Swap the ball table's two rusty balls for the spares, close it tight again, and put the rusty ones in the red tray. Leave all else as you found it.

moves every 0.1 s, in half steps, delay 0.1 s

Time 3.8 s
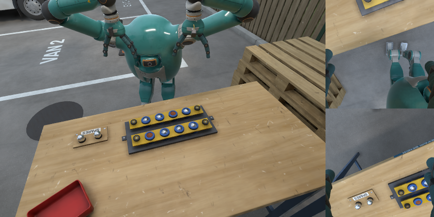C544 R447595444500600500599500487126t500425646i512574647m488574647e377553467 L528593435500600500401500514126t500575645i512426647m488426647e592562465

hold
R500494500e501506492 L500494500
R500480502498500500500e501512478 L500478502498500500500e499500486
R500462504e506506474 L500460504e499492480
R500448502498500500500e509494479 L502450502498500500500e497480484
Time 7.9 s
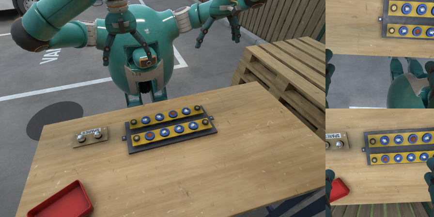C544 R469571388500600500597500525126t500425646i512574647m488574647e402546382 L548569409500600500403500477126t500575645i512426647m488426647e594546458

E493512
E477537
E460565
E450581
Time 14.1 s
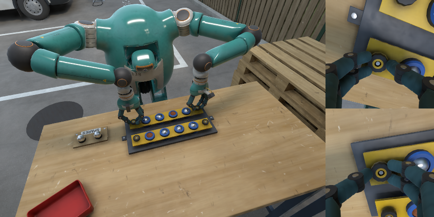C544 R461647385500600500597500526020t500482644i512519646m488518646e391561380 L535646403499600500421500439019t500517644i512481646m488482646e595585448

R500498500500380500500 L504500499500380498500
R500500500500380502500e502500498 L504500499500380498500
R500500500500380502500 L506500501500380500500
R500498500500380502500 L506500501500378500500
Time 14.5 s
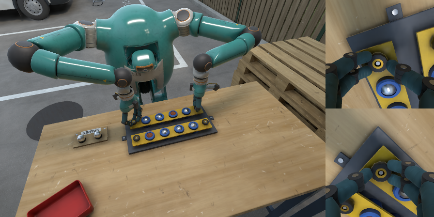C544 R461647385500600500541500591020t500481644i512518646m488518646e391562380 L535646402500600500498500400019t500517644i512481646m488482646e595586448

R500498500500380500500e502498500 L504500503500378500500e502500502
R500500500500378500500 L504500503500380500500
R500498500500378502500 L503500505502380500500
R500498502500380502500t500515494i500487496m500488496e504500501 L501500504502380500500t500482492i500517493m500516494
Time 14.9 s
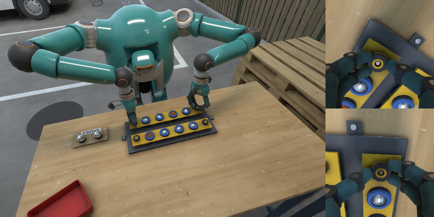C544 R461647385501600500454500589020t500481644i512518646m488518646e391562380 L536646403500600499577500436019t500517644i512481646m488482646e596587449

R500500502500380500500t500505498i500496499m500496499 L501500504502380500500t500494498i500506498m500506498
R500498502500388500500t500499500i500501500m500501500 L501500504500388500500t500501500i500499500m500499500
R500500500500430500500t500498500i500502500m500502500 L500500502500428500500t500502500i500498500m500498500
R502500500500474500500t500498500i500503500m500503500 Lt500502500i500498500m500498500
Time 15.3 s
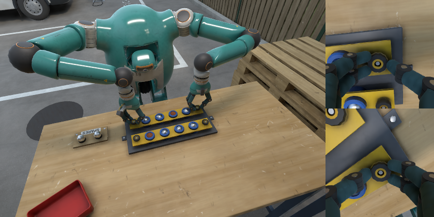C544 R461647385500600500402500522022t500479645i512519646m488519646e391562380 L536646403500600500598500518022t500519644i512480646m488480646e595589449

hold
Rm500502500
R500500500500508500500 L500500500500508500500
R500496498500550500500t500499500i500501500m500502500e502490500 L500498500500550500500
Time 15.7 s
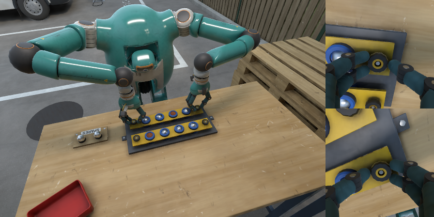C544 R462647385500600500401500510027t500478645i512522646m488521646e391563379 L536646403500600500596500529026t500521644i512477646m488478646e595589449

R500492498500594500500t500498500i500502500 L500496498500594500500
R500490498500616500500 L500494498500616500500
R500492500500618500500m500501500e500490502 L498494498500620500500
R498496500500620500500e502490502 L498496498502620500500
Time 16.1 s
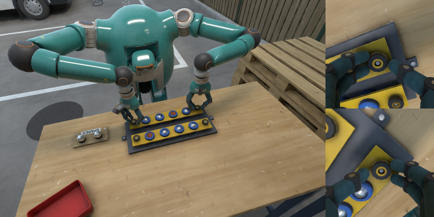C544 R462646385500600500422500563030t500476645i512523646m488523646e391561380 L536646403500600500596500472026t500521644i512477646m488478646e596588449

R498498500498620500500 L498498498502620500500t500501500
R496502499500620500500 L498500500500620500500t500503501i500499500m500499500e500488498
R498502500500620500500t500499501 L498500500500620500500
R498500500500620500500e502494500 L498500500500620500500t500503501m500498500
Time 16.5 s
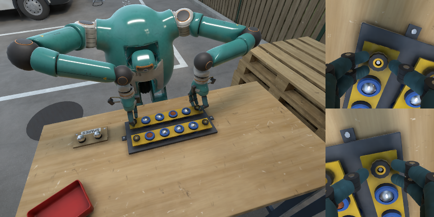C544 R461645385500600500500500600031t500476645i512524646m488524646e391560380 L536645403500600500538500408027t500522644i512477646m488478646e595586448

R498500502500618500500 L498500500500620500500
R498498502500618500500 L498500500500620500500
R500498502498620500500e502494502 L498498502500622500500
R500500502498620500500 L498500502500620500500
